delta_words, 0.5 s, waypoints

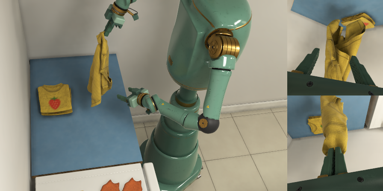R -72 1039 1340, -40 91 -13, 31 0 -95, 3. L 37 1340 1248, -65 41 64, -70 -2 -71, 68. Base. Camera 1620, 7 73 68, 100 -10 0

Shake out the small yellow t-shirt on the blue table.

R right 0 tipaway 0 close 3 L left 21 down 19 away 28 tipaway 4 ccw 2 tipleft 4 close 8 B500500500
